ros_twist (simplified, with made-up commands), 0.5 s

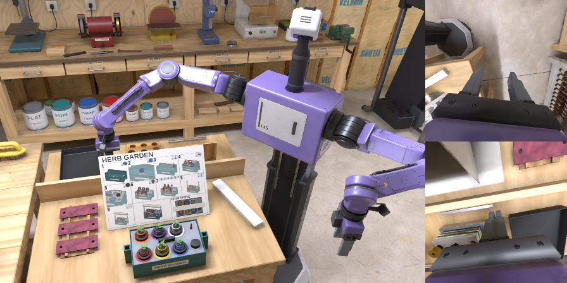R 494 -589 135, 7 10 -99, 79 -61 -1, 3. L 430 385 313, 0 0 -100, 85 53 0, 54. Base. Camera 1217 471 1152, -66 -47 -59, -61 79 4

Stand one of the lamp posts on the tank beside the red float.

right_twist: {linear: {x: 0.002, y: -0.002, z: -0.018}, angular: {x: 0.00, y: 0.00, z: 0.00}}
right_gripper: {position: 0.006}
left_twist: {linear: {x: 0.000, y: 0.000, z: 0.000}, angular: {x: 0.00, y: 0.00, z: 0.00}}
left_gripper: {position: 0.054}
cmd_vel: {linear: {x: 0.000, y: 0.000}, angular: {z: 0.000}}
